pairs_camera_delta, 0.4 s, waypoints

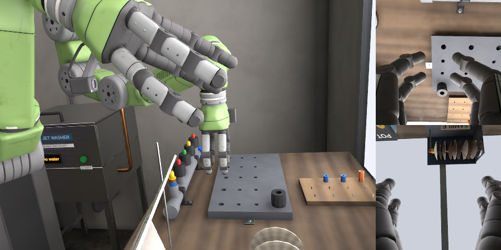R 24 -44 314, 86 52 -3, 20 -28 94, 126, tips 18 -74 147, 18 74 147, -18 74 147, -18 -74 147. L 72 94 744, 9 96 26, 20 -27 94, 40, tips 19 28 147, 18 -28 147, -18 -28 147, -18 28 147. Base. Camera 409, -10 -96 -26

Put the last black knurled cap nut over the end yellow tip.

R: position x=+0 y=+0 z=+0 index index_x=+0 index_y=+0 index_z=+0 middle middle_x=+0 middle_y=+0 middle_z=+0 | L: position x=+144 y=+42 z=-1 rotation rx=-0.2 ry=-0.4 rz=-0.6 grip=-1 thumb thumb_x=+0 thumb_y=+0 thumb_z=+0 index index_x=+0 index_y=+0 index_z=+0 middle middle_x=+0 middle_y=+0 middle_z=+0 ring ring_x=+0 ring_y=+0 ring_z=+0 | base forward=+0 left=+0 turn_left=+0.0
